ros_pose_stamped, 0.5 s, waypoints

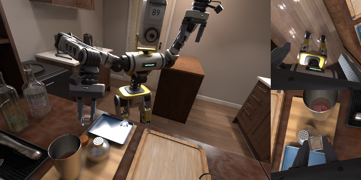R 426 -476 1137, 38 -19 -90, -42 -91 1, 29. L 338 50 1403, 0 0 -100, 0 -100 0, 110. Base. Camera 806 -524 1465, -74 46 -48, 47 87 11
right_pose: {position: {x: 0.4256, y: -0.4759, z: 1.1374}, orientation: {x: 0.954, y: -0.207, z: 0.212, w: 0.051}}
right_gripper: {position: 0.0289}
left_pose: {position: {x: 0.3380, y: 0.0498, z: 1.4034}, orientation: {x: 1.000, y: 0.001, z: 0.001, w: 0.001}}
left_gripper: {position: 0.1100}
base: {forward: 0.0000, left: 0.0000, turn_left: 0.000}

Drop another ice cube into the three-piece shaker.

right_pose: {position: {x: 0.4987, y: -0.5381, z: 1.1604}, orientation: {x: 0.931, y: -0.263, z: 0.243, w: 0.072}}
right_gripper: {position: 0.0000}
left_pose: {position: {x: 0.3378, y: 0.0497, z: 1.4031}, orientation: {x: 1.000, y: 0.001, z: 0.000, w: 0.001}}
base: {forward: -0.0002, left: 0.0000, turn_left: 0.000}
